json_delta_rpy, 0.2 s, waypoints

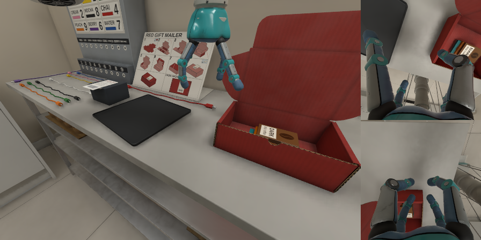R 440 -219 942, 0 0 -100, -71 71 0, 40, tips 0 -26 123, 26 0 123, 0 27 123, -26 0 123. L 454 168 967, 0 0 -100, 90 -43 0, 88, tips 0 51 123, 94 0 111, 0 -50 123, -92 0 112. Base. Head 31 32. Camera 153 47 1054, 73 45 -52, 52 -85 0

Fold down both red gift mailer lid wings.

{"right": {"position": {"x": 0.1, "y": 0.2, "z": 0.0}, "index": {"index_x": 0.1, "index_y": 0.0, "index_z": 0.0}, "middle": {"middle_x": 0.0, "middle_y": -0.1, "middle_z": 0.1}, "ring": {"ring_x": 0.3, "ring_y": 0.0, "ring_z": -0.2}}, "left": {"position": {"x": 0.2, "y": 0.1, "z": -0.1}, "rotation": {"roll": 0.0, "pitch": 0.0, "yaw": 0.1}, "grip": 0.86, "thumb": {"thumb_x": 0.0, "thumb_y": 13.0, "thumb_z": 2.0}, "index": {"index_x": -12.0, "index_y": 0.0, "index_z": 8.0}, "middle": {"middle_x": 0.0, "middle_y": -15.0, "middle_z": 1.0}, "ring": {"ring_x": 11.0, "ring_y": 0.0, "ring_z": 7.0}}, "head": {"pan": -0.1, "tilt": 0.0}}
